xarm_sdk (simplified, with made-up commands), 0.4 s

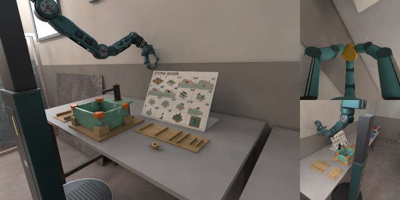R 631 -228 278, 7 -22 -97, -47 85 -23, 24, tips 0 -21 151, 17 10 151, -17 10 151. Base. Camera -354 -1028 383, 73 63 -26, 63 -77 -7
arm.set_servo_cartesian([630.7, -228.3, 278.2, -166.8, -2.3, -151.6])
arm.set_gripper_position(136)
arm.move_thumb(0.0, -20.8, 150.6)
arm.move_index(17.2, 9.9, 150.5)
arm.move_middle(-17.0, 9.8, 150.5)
base.move(0.0, 0.0, 0.0)

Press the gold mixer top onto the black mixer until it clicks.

arm.set_servo_cartesian([604.3, -227.5, 279.2, -166.8, -2.2, -154.0])
arm.set_gripper_position(232)
arm.move_thumb(0.0, 21.2, 117.6)
arm.move_index(-25.8, -18.1, 101.5)
arm.move_middle(27.0, -19.2, 100.5)
